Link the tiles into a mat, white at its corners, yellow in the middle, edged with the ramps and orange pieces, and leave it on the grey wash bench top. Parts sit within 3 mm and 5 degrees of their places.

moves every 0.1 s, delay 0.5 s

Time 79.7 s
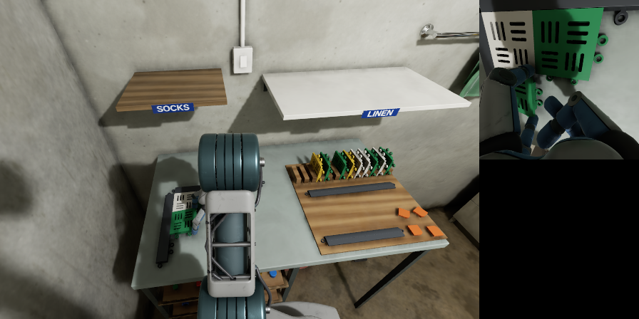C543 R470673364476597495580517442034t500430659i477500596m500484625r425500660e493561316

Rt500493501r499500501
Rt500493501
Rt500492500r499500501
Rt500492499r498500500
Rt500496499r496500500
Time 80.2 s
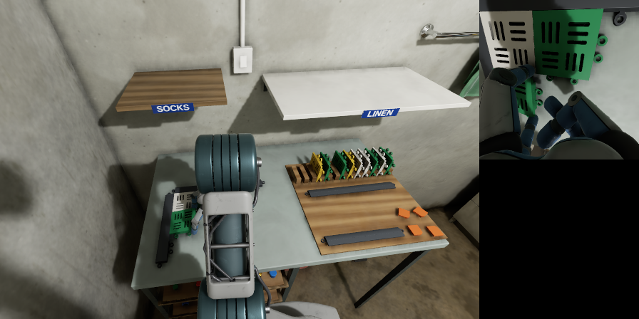C543 R470673364478598496580515442035t500429659i477500596m500484625r424500660e492561315

Rt500498499r491500498
Rt500498499r492500497
Rt500497498
Rt500497499r497500498
hold
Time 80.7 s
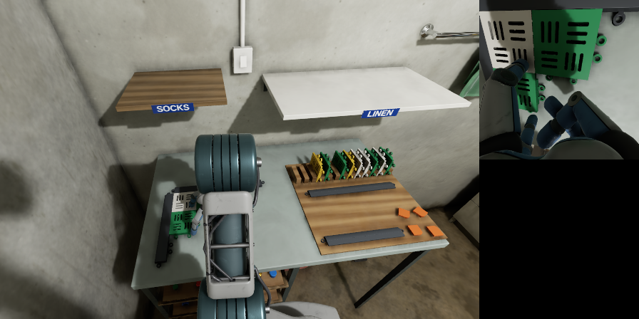C543 R470673364478597496580515442048t500417659i477500596m500484625r421500661e492561315

hold
R501492498500501498500
R502484497501502495500
R506475496501503491500
R513472496501504489500
R524475499501503487500
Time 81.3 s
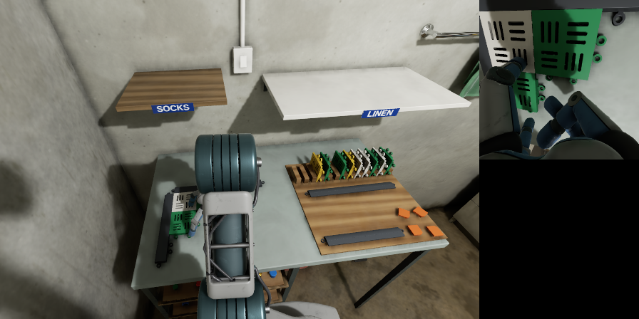C543 R470673364478597496580515442051t500413658i477500596m500484625r413500658e492561315

R534480501501501485500
R544483504502501482500
R552484505502501480500
R555484504502500479500
R556484505502500479500
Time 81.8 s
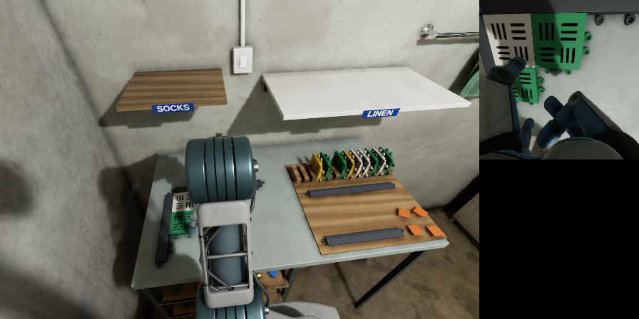C543 R474663363491600498579506439051t500413658i477500596m500484625r413500658e490556305

R556484505502500479500
R556485505502500478500
R556485505503500478500
R556485505503500478500
R557485504502500478500
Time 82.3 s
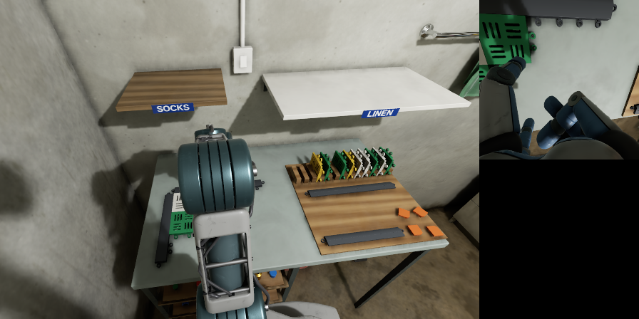C543 R499654365522598502577484438051t500413658i477500596m500484625r413500658e489554302

R557485505502499478500
R556485505503499479500
R556485505503500479500
R557486505502500479500e506511521
R556486507502500479500
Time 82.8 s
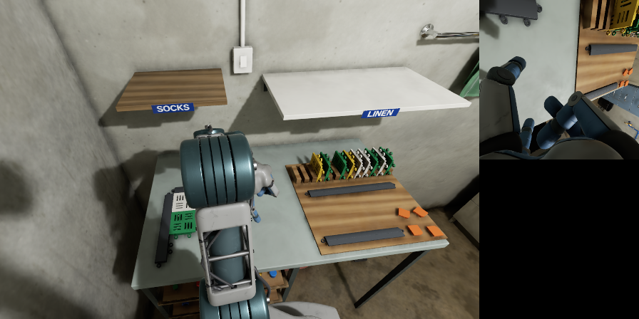C543 R529645367555583506566461436051t500413658i477500596m500484625r413500658e490555307

R552486512503500480500
R547488520503499482500
R537492530502499485500
R527495538501500489500
R515498549501500493500
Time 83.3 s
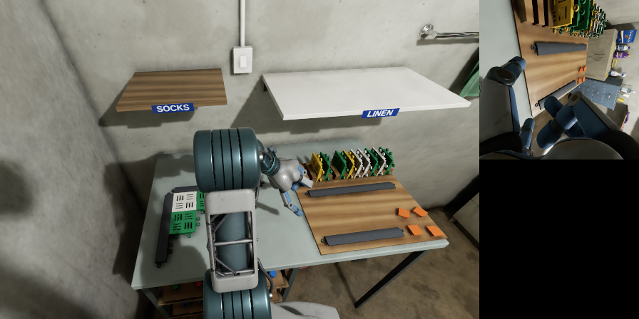C543 R558637370581558508549442434051t500413658i477500596m500484625r413500658e493559316

R506501556500499496500
R499502558500499498500
R497502557
R497502550
R498502541
